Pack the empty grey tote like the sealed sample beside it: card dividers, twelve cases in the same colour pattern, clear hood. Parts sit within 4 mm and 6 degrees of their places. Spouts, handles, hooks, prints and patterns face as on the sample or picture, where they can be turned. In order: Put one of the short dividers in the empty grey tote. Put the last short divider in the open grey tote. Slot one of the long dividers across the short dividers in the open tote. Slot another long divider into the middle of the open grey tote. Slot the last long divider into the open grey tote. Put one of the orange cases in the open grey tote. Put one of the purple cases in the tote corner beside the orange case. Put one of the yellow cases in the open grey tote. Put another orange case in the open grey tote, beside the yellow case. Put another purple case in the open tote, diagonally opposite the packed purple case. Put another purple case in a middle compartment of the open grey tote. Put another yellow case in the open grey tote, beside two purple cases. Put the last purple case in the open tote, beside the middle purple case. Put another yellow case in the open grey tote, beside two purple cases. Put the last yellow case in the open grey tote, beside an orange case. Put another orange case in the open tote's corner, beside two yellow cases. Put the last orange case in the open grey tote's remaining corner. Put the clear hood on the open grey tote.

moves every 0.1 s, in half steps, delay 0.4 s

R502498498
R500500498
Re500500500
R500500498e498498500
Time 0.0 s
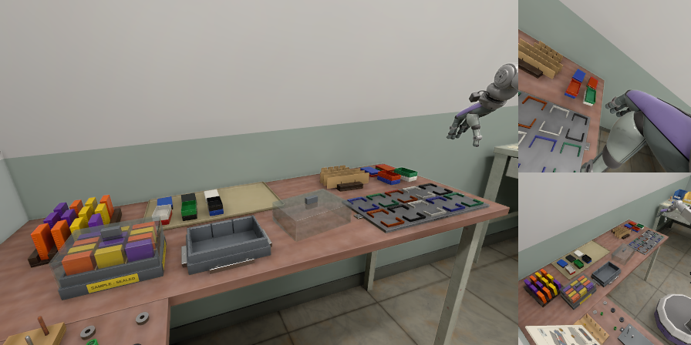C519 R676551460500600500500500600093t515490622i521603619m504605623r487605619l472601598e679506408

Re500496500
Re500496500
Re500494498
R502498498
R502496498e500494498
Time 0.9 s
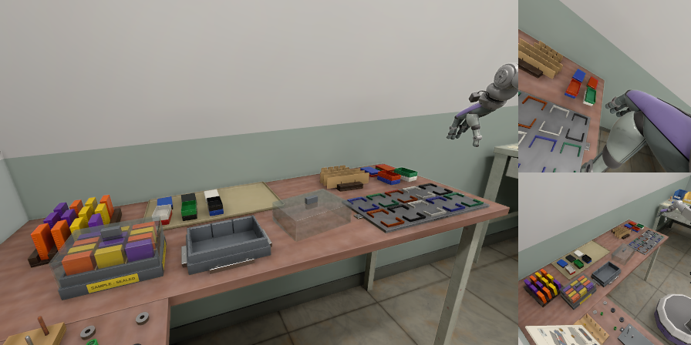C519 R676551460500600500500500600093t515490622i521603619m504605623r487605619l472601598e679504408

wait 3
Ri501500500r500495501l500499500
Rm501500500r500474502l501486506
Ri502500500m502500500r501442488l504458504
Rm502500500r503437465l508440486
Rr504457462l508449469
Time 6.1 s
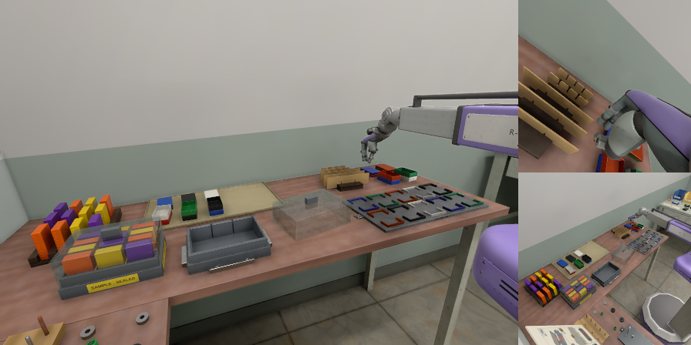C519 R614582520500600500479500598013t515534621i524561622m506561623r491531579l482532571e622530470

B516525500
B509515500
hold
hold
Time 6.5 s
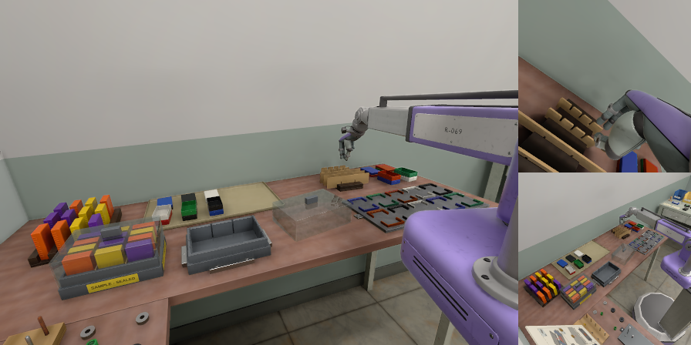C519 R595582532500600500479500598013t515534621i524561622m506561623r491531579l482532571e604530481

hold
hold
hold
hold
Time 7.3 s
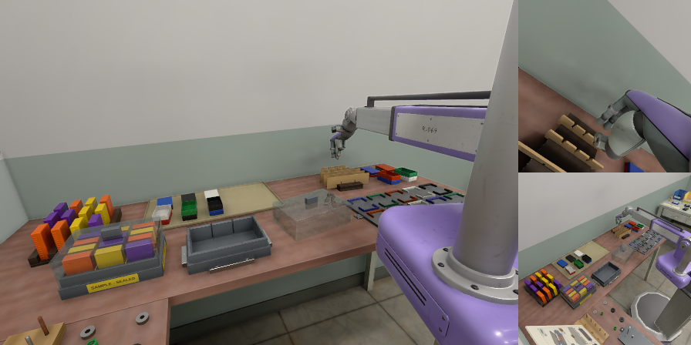C519 R590582536500600500479500598013t515534621i524561622m506561623r491531579l482532571e600530484

R511548504
R508548501
R502542500t500501501i500501501m500498500
R500530498t500504501i500498500m500495500
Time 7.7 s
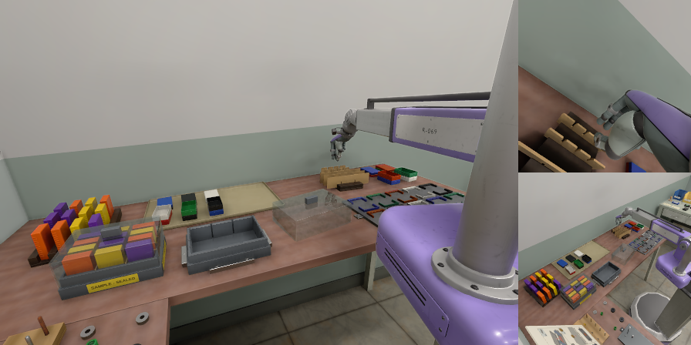C519 R591586536500600500479500598013t515534621i524561622m506561623r491531579l482532571e601534485

R500520498t500505500m500495500
Rt500506500i500496499m500495500
Rt500505500i500495499m500495500
Rt500504500m500495500
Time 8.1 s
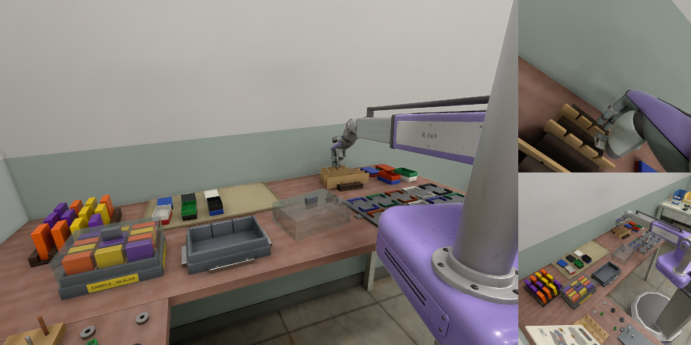C519 R591595537500600500479500598011t515535622i524562623m506559623r491531579l482532571e602541485

Rt500499500i500499500m500500499
Ri500498499m500500499
Rt500503499i500499500m500497499r500500499
Rt500509497i499497499m500494498r500500498l501500499
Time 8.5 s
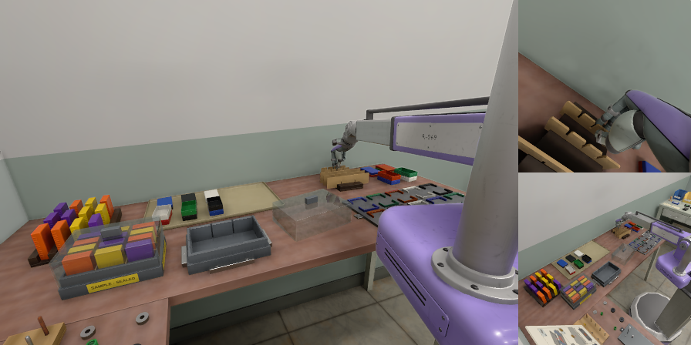C519 R591596537500600500479500598001t515539623i524556621m506555624r491531579l482532571e602542485

Rt501513495i499496499m499492497r500499496l502499497
Rt501514494i499495498m499492496r500499496l502499496
Rr500499496l502499496
Rm499491496r500499496l502499496
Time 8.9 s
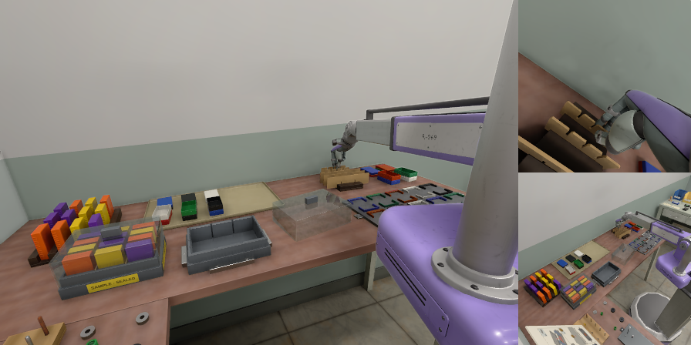C519 R591596537500600500479500598000t515539622i524555621m507554623r491531578l482532571e602542485

Rr500499496l501499496
R500492498
R500480498t502512495r500499496l501500497
R500462498
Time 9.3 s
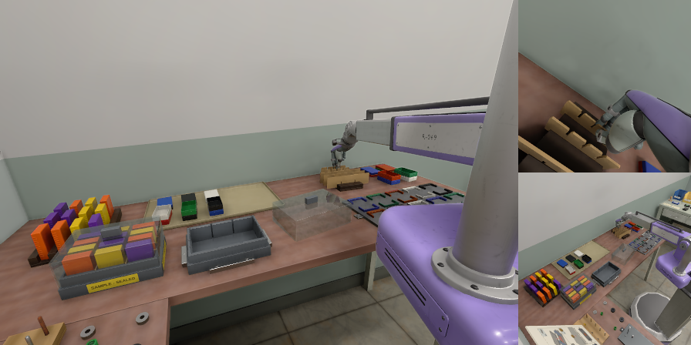C519 R591596537500600500479500598000t515541622i524554621m506554623r492530574l483530565e602542485

R503442496r500499496l501500497
R496428491500498500500i499496499r500499496
R484418479500492500500
R463426458500484500500t501513495i498494498r500500496l500501499
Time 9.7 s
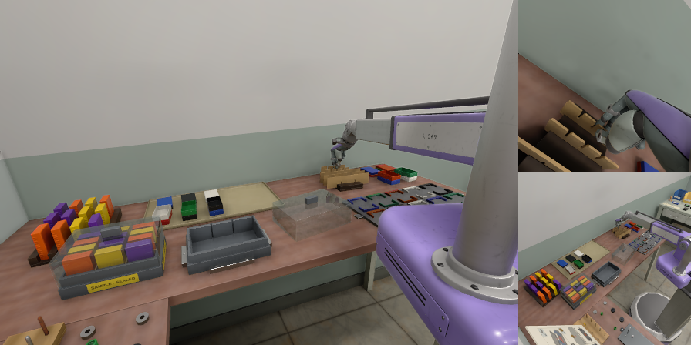C519 R591593537500600500479500598000t515540622i524554621m506553623r492529570l484530561e602540485

R441450434500478500500
R424476417500474500500
R415490411500472500500m500493497r500500497l500501499
R416494407500470500500
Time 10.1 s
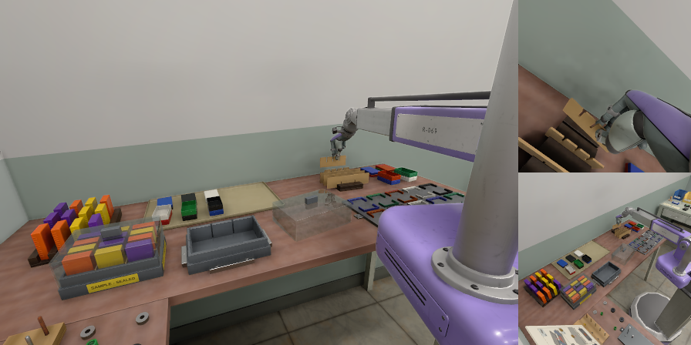C519 R588579533500600500475500597000t515540622i524555621m506553623r492528567l483530558e600528482

R414496407500470500500
R415496409500470502500
R415494409500468502500
R415494409500466502500
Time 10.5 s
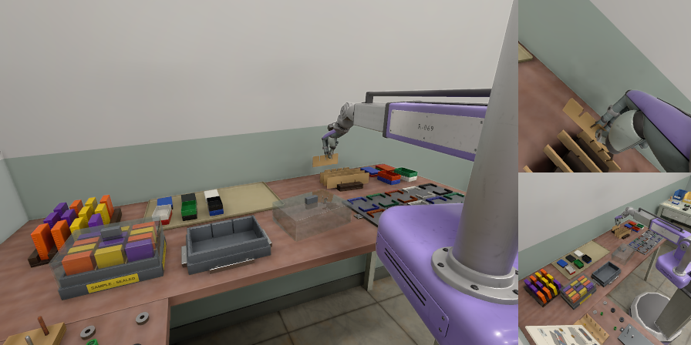C519 R573576517501600500458500591000t515540622i523555621m506553623r492528564l483531557e591525468

R415494409498466502500
R415496409498468502500
R415496409500466500500
R415496409500466500500t500513495i500495499m499492496r499501499
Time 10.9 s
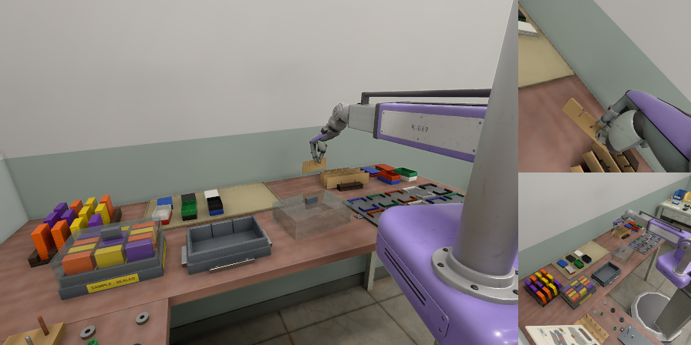C519 R556576500500600501440500580000t515540622i523555621m506553623r492528564l483531556e581525455

R415496409498466502500
R415498409498466502500
R415498409498464502500
R415498411500464502500
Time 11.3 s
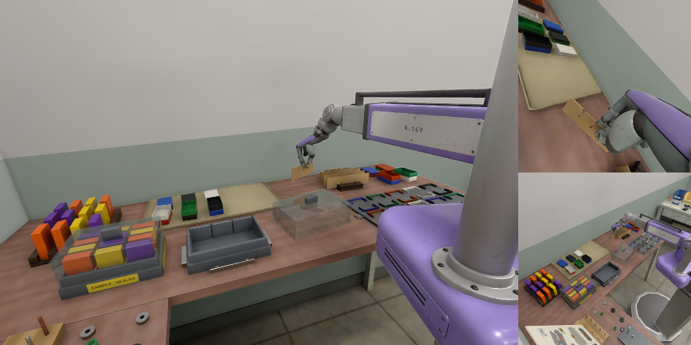C519 R540575482501600501424500565000t515540622i523555621m506553623r492528564l483531556e571524443

R415498411500464502500
R413498409500466502500
R413498409498466500500
R413498409498466500500
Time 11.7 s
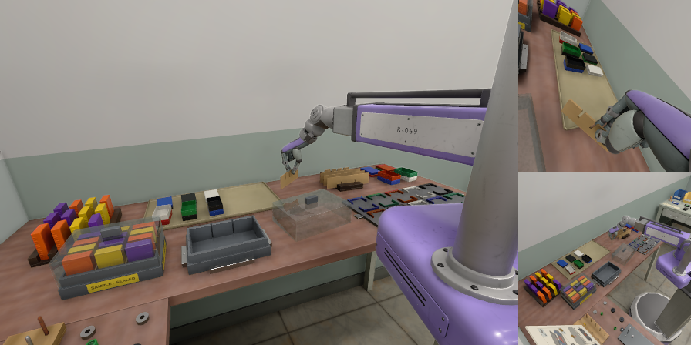C519 R523575465500600500411500546000t515540622i524554621m506553623r492529564l483531556e560524433

R415500409498466502500
R415500409500466502500
R413500409500466502500
R413500409500468502500
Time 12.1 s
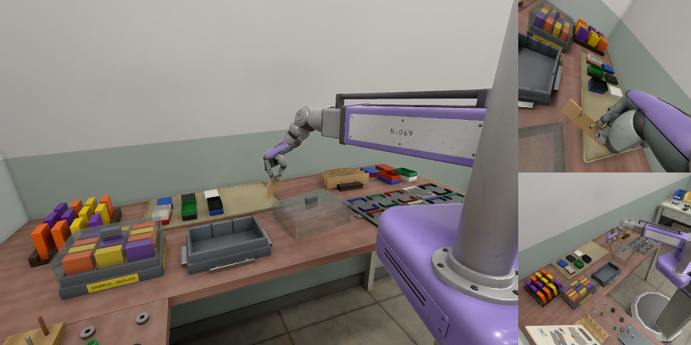C519 R507575448501600500403501525000t515540622i524554621m506553623r492529564l483531556e548524423

R413500409498470502500
R413502409498470502500
R413502410498470500500
R415506413500472500500
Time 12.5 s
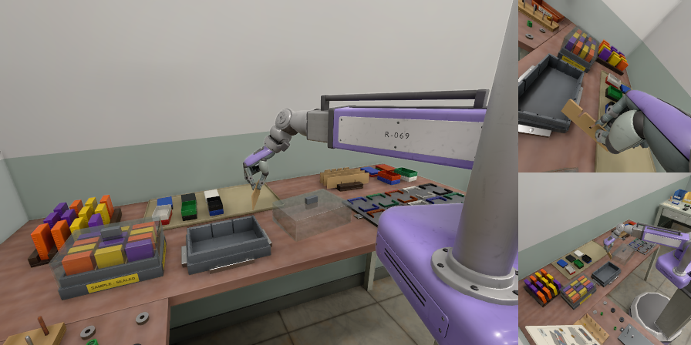C519 R490575431500600501400500503000t515540622i524554621m506553623r492529564l483531556e535524414

R420508416500474502500
R430516426500478502500
R448528443498482502500
R464530463498488502500
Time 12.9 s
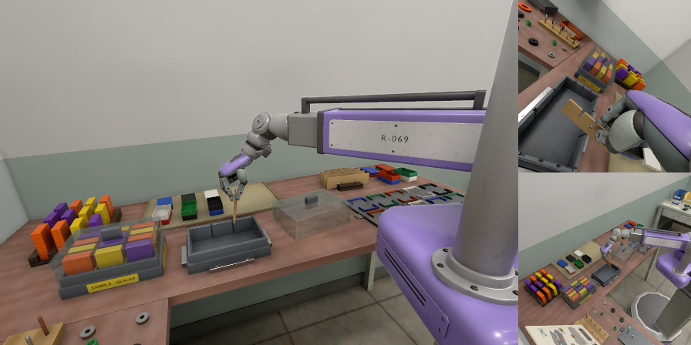C519 R472576412501600501402501482000t515540622i524554621m506553623r492529564l483531556e520525405

R485520483
R497504495500498502500
hold
R502498500
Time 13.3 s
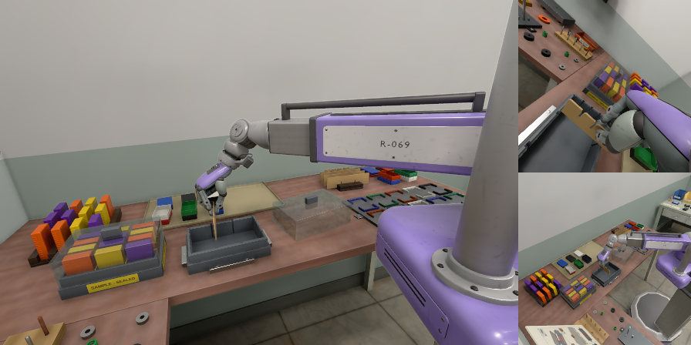C519 R463581402500600500404501472000t515540622i524554621m506553623r492529564l483531556e509529399

hold
hold
hold
R502500502
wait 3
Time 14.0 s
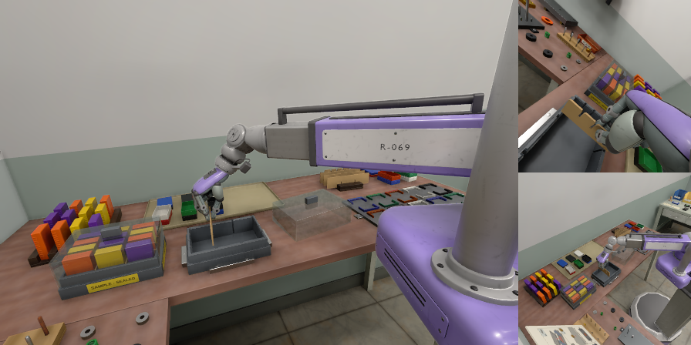C519 R462582401500600500404500471000t515540622i524554621m506553623r492529564l483531556e509530399

R504500499504490501500
R505504497508482501500
R505504497508484501500
R503504496
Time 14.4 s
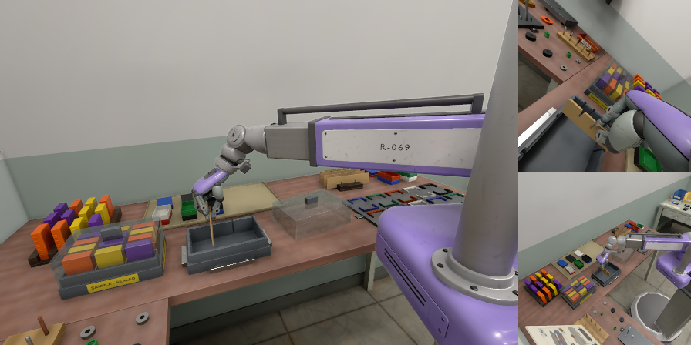C519 R462582402500600500404500471000t515540622i524554621m506553623r492529564l483531556e509530399

R502504498
R502506500
R502506498t501512495m499491495r500500499
R503504496
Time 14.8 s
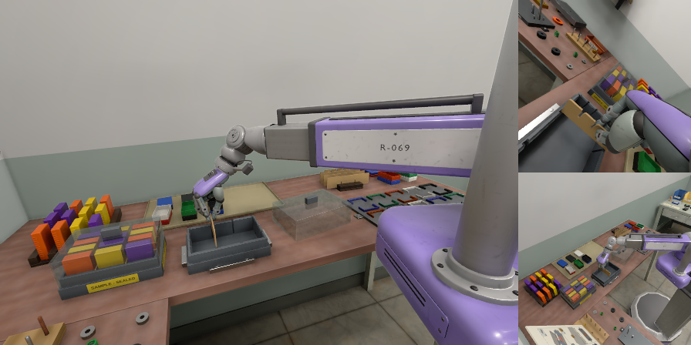C519 R462583401499600504407500462000t515540622i524554621m506553623r492529564l483531556e508530399

R502506498498500500500
R502510500494500499500
R502508502
hold
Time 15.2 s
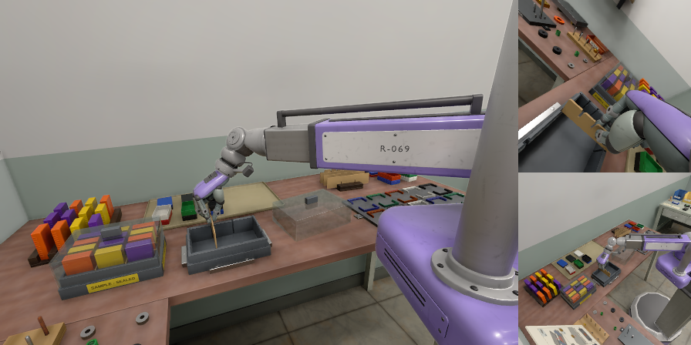C519 R462584401499600504407501462000t515540622i524554621m506552623r492529564l483531556e508532399

hold
hold
R500508502496498497500
R499518504491498494500
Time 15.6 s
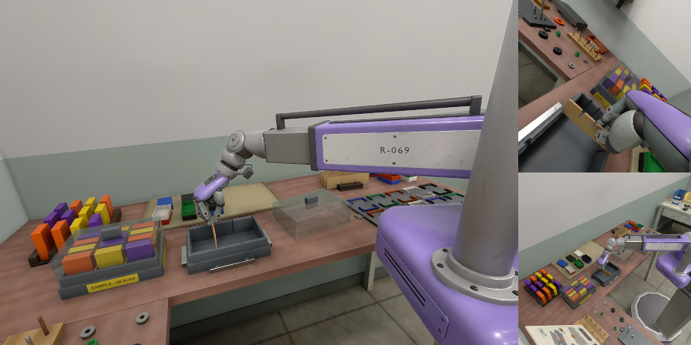C519 R462586401499600501407500462000t515539622i524554621m506552623r492529564l483531556e508533400

R499528504
R502534502
R502534498
R502530498
R502524500
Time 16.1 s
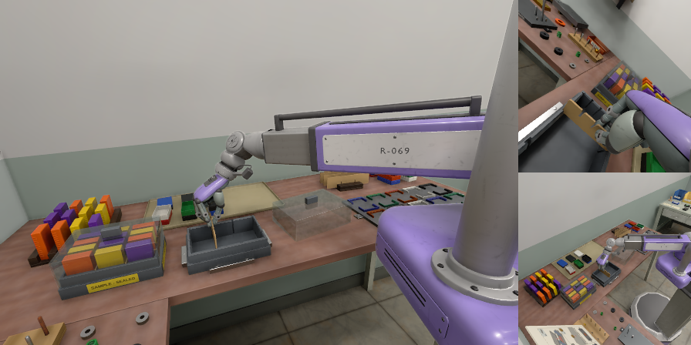C519 R462589401502600498408501462000t515539622i524554621m506552623r492529564l483531556e506536402

R502516500t500510497i499497499m500494497
R502510500t500503499i500499500m500498499
Rt500499500i500501500m500501500r500501500
R502502500r500501500
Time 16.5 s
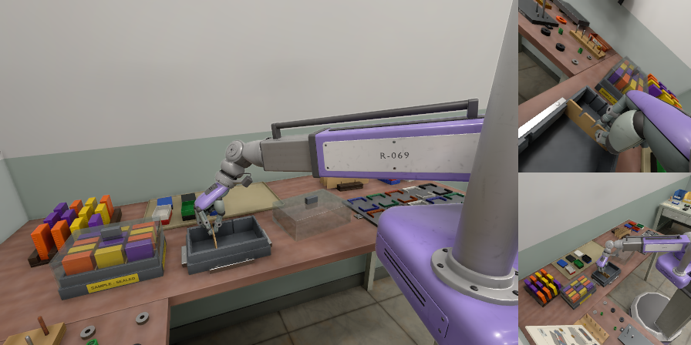C519 R462595401502600497408501462000t515539622i524554621m506552623r492529564l483531556e506541402

Rt500499500m500501500r500500499
Ri500501501r500499500
Rt500497500i500503501m500503500
Rt500494500i500508502m500507500r500500503l500500502
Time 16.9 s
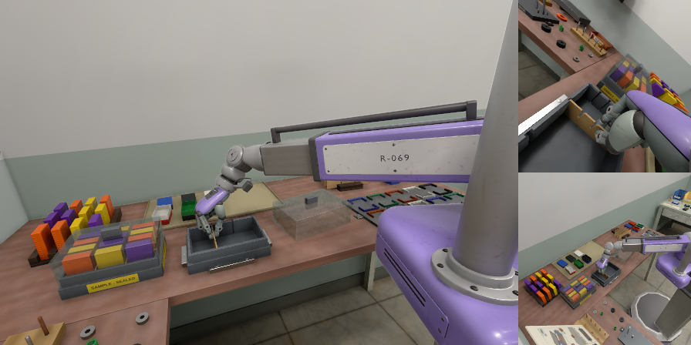C519 R462597401502600497408501462002t515538623i524555621m506553623r492530564l483531556e506542403

Rt500496499i500506501m500507500r499501507l500500508
Rr499501506l500499508
Rl500500506
Rt500501500r500501503
Rr500501503l500501502
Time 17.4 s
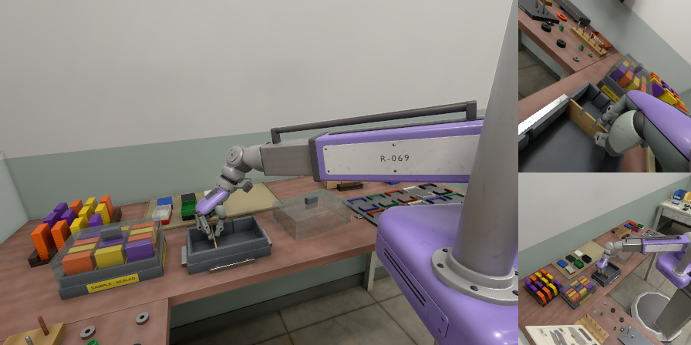C519 R462597402502600497408501462011t515534623i524560622m506558623r492529566l482531558e506542403

Rr500501503l500501502
Rr500501503l500501502
Rr500501503l500501505
hold
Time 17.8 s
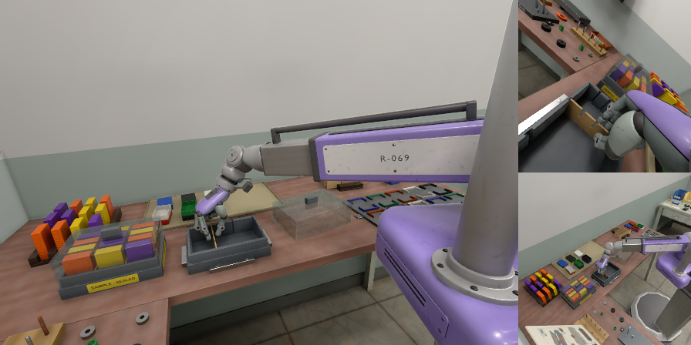C519 R462597402502600497408501462013t515533622i524562622m506561623r492530573l482531565e506542403

hold
R502480498
R502456500500502500500
R516438513500508500500
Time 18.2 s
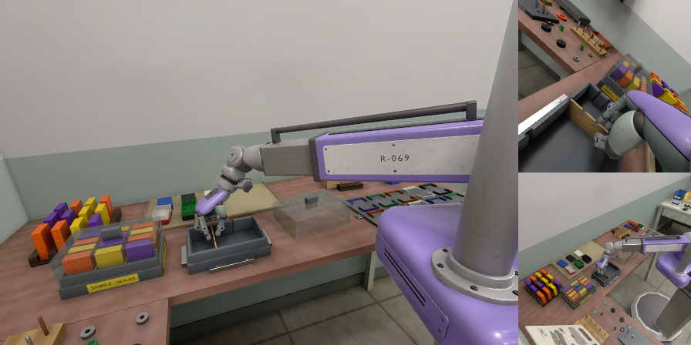C519 R462597402502600497408501462013t515534622i524562622m506561623r492531577l482532568e506542403

R537436533500516500500
R563450556500524500500
R579470576500528500500
R592486586500530500500
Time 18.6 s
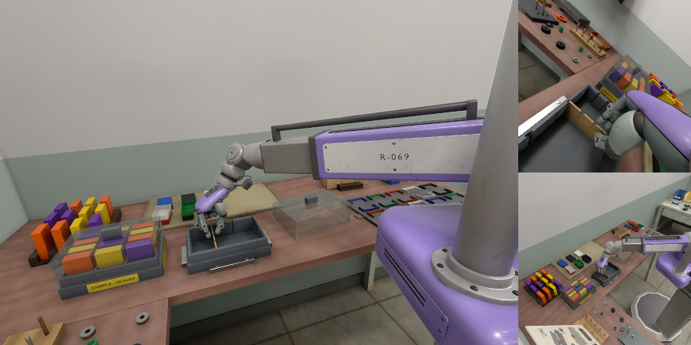C519 R462592402502600498407501462013t515534622i524562622m506561623r492532578l482532570e507537403

R593492589502532500500
R594494587502532500500
R593494589502534500500
R593496589500536500500
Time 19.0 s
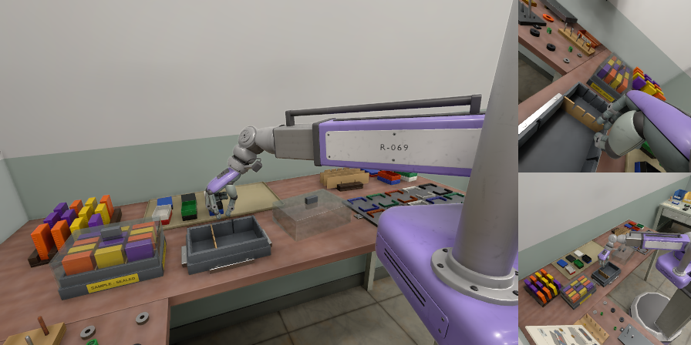C519 R474584413502600497403501477013t515534622i524562622m506561623r492532578l482532570e521532409

R593496589502536498500
R593498589502536498500
R595498589502536498500
R593498589502538498500
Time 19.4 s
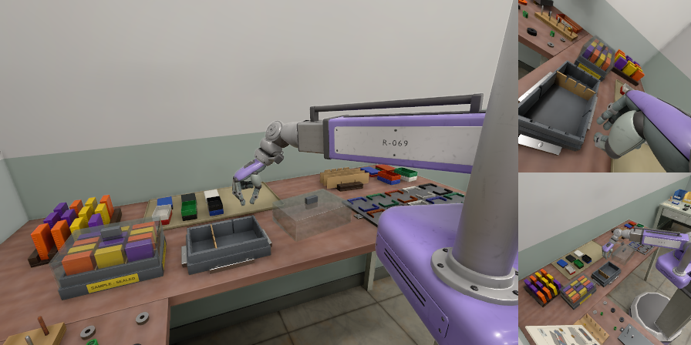C519 R491583430500600497400500499013t515534622i524562622m506561623r492532578l482532570e538531417

R593498589502538498500
R593500589502540498500
R595500589502540500500
R595500589502540498500
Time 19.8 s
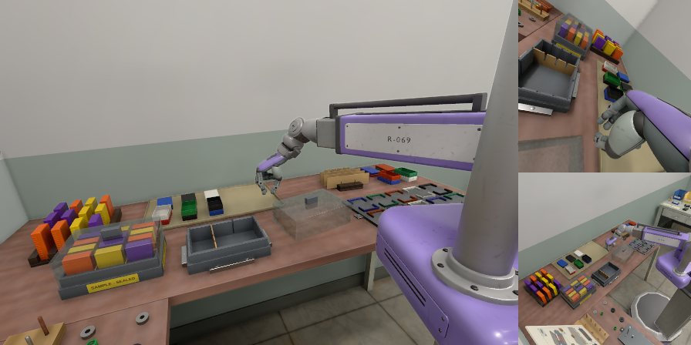C519 R509583447500600497403500523013t515534622i524562622m506561623r492532578l482532570e552531425

R593500589502538498500
R591502588502538498500
R593502589502538498500
R593502589502538498500
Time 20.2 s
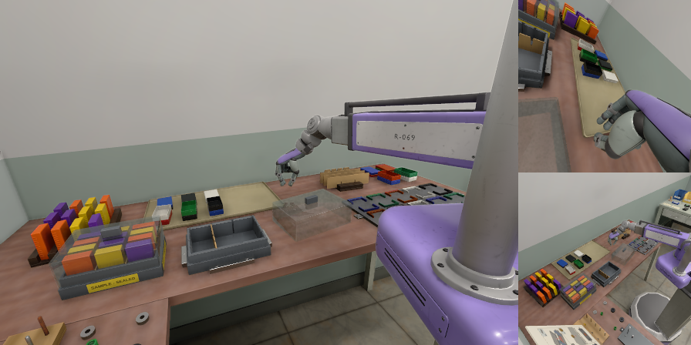C519 R526583464499600498412500547013t515534622i524562622m506561623r492532578l482532570e565531433

R593500591502538498500
R593502589500538498500
R595502589500538498500
R595502589502536498500
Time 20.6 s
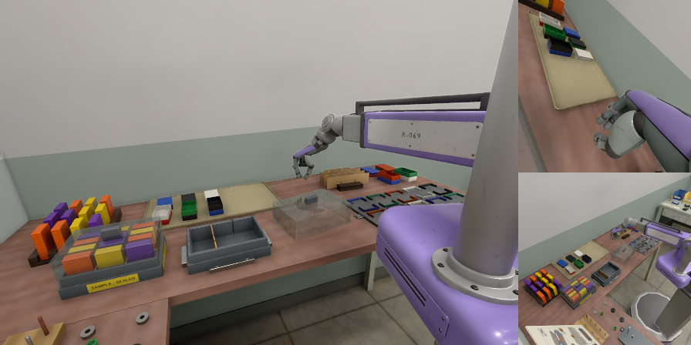C519 R544583481499600499426500567013t515534622i524562622m506561623r492532578l482532570e576531443

R593500589502534498500
R591500588502534498500
R593500591502532498500
R591502588502530498500
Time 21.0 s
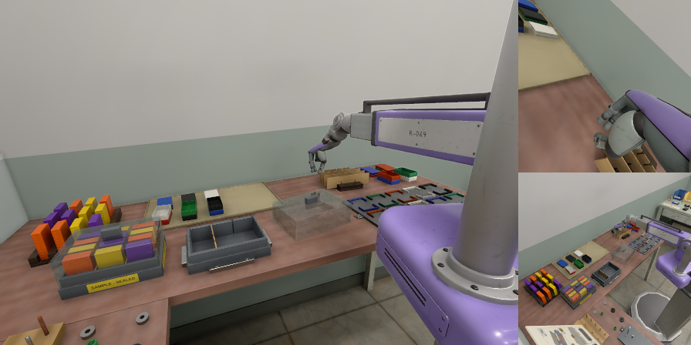C519 R562584498499600498445501583013t515534622i524562622m506561623r492532578l482532570e586532454

R588504584502528498500
R573512569500524498500
R557522553500520498500
R535520533
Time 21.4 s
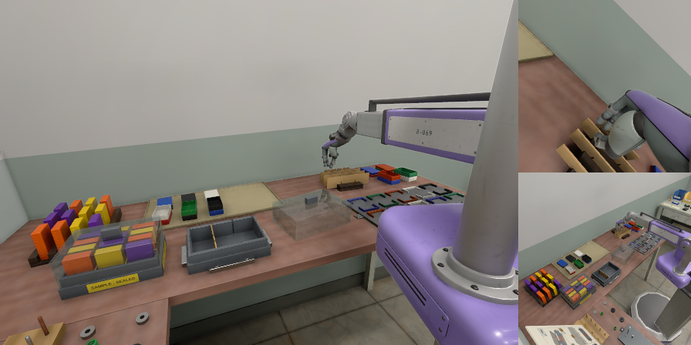C519 R581584517499600499466500594013t515534622i524562622m506561623r492532578l482532570e597532467

R515510515502506498500
R504500503
hold
hold
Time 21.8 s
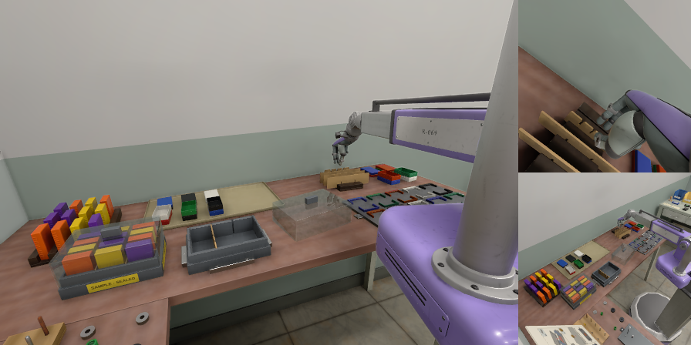C519 R593588528500600499479501598013t515534622i524562622m506561623r492532578l482532570e603535477

hold
hold
R501498496
R499496496
hold
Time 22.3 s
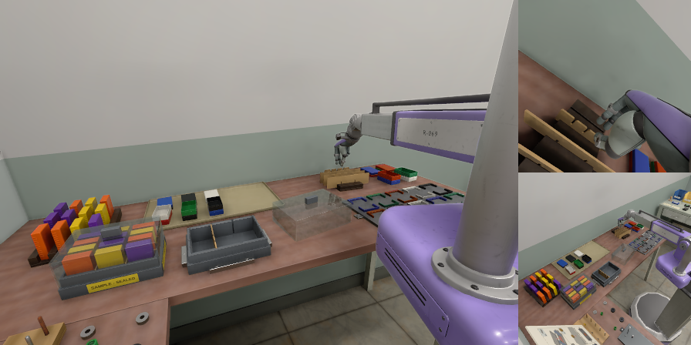C519 R593588529500600500480500598013t515534622i524562622m506561623r492532578l482532570e603535477

hold
R502498498
hold
R502502498
R502512498
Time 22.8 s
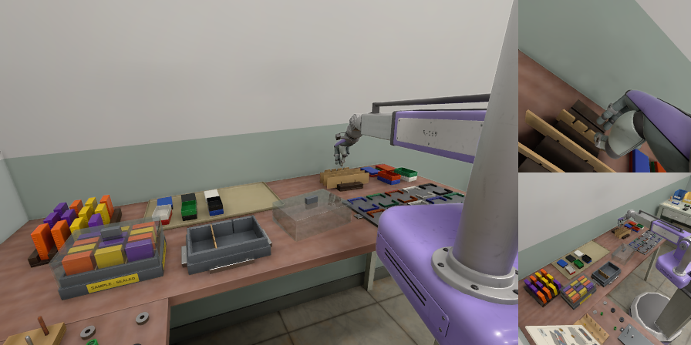C519 R593588528500600500480500598013t515534622i524562622m506561623r492532578l482532570e603535477

R504524499
R504532499
R502532498t500502500m500497500
R500524498t500505500i500498500m500495500
R501516496m500495500
Rt500505500i500498500m500494500
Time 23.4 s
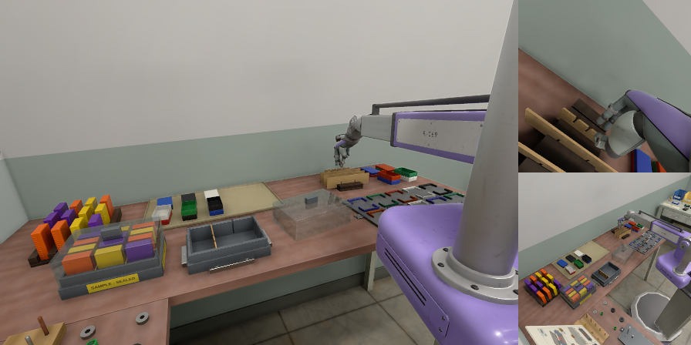C519 R593591529500600500480500598013t515534622i524562622m506561623r492532578l482532570e603539477

Rt500504500i500497499m500495500
Rt500504500i500495499m500495500
Rt500499499i500498499m500500499
Rt500499499i500501500
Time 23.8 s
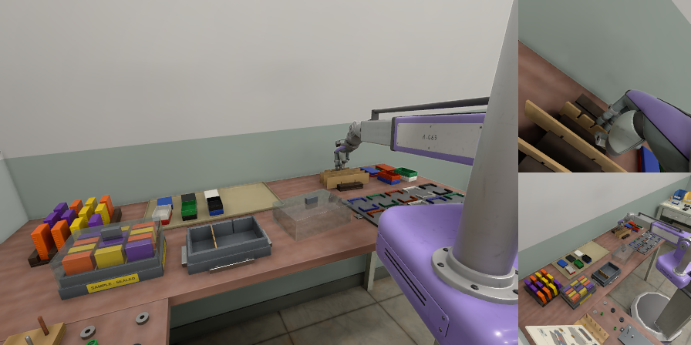C519 R593596528500600500480500598005t515538622i524560622m506556623r492532578l482532570e603542477

Ri500499500
Ri500496499
Ri500495499
Rt500503499i499499499m500498499
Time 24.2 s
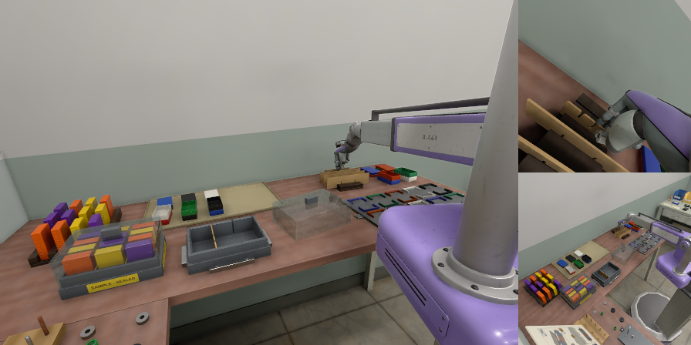C519 R593596528500600500480500598002t515538622i524557622m506555624r492532578l482532570e603542477

Rt501508497i499498499m500496498r500499498l501500499
Rt501512496i499497499m500494498r500499496l501499496
Rt501512496i499495499m499494498l502499496
R500490498t501510496r500499496l502499496
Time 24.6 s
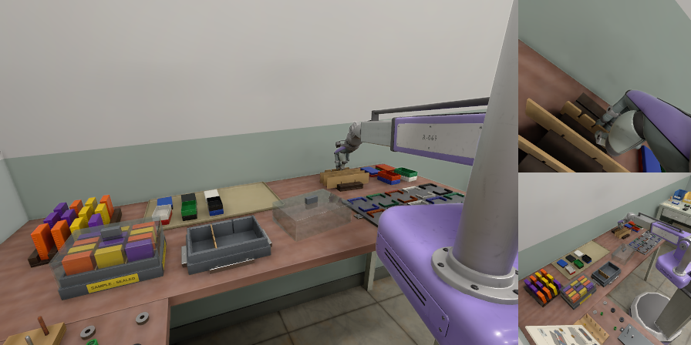C519 R593596528500600500480500598002t515538622i524554621m506555623r492532578l482532570e603542477

R500478498m499494497r500499496l502500496
R500460498r500499496l501499496
R502444498r500499496l501499496
R495426493500496502500t501511496r500499496l500500496
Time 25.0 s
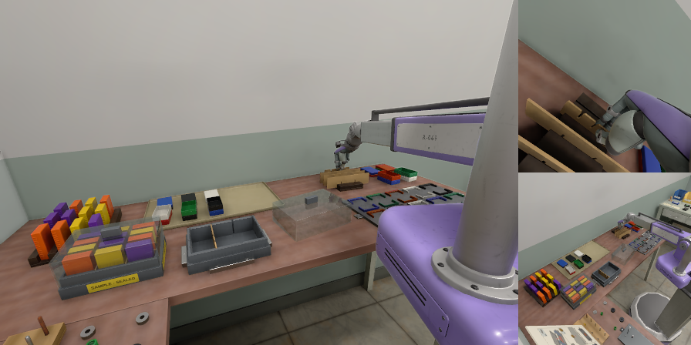C519 R593596528500600500480500598000t515540621i524554621m506554623r492531575l483531566e603542477

R487416481500490502500
R465426459500482500500r500499496
R443450434500476500500r500500496l500501498
R426472419500472500500
